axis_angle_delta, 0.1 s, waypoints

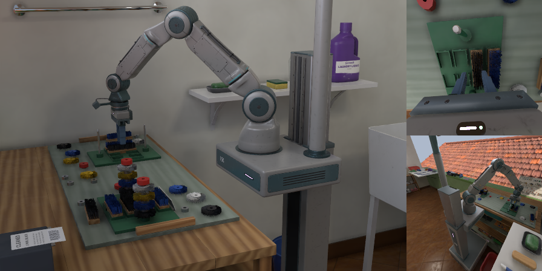R 460 -360 956, 0 -1 -100, -1 -100 1, 35. Base. Camera 896 1451 1465, -38 -89 -26, -92 40 -2

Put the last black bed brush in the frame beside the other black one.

position: 3.2 7.2 1.4; rotation: 0.01 0.01 1.00 9.3; gripper: 3.8
base: 0.0 0.0 0.0
